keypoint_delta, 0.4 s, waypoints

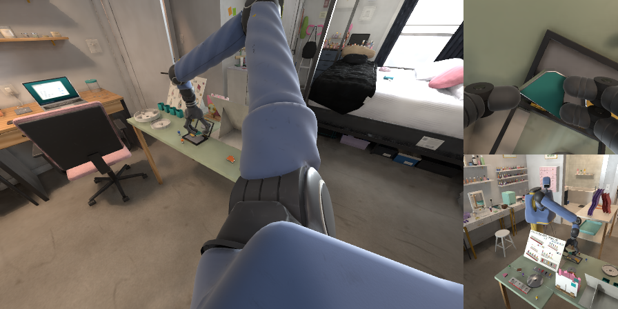R -202 517 842, 13 99 -1, -94 12 31, 40, tips 0 -31 159, 15 31 160, -15 31 160. Base. Head -66 39. Camera 1376, 0 63 77, 100 0 0

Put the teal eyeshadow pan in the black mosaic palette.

R474515531495498517519498486t500507497i500495498m500495498 B500500500
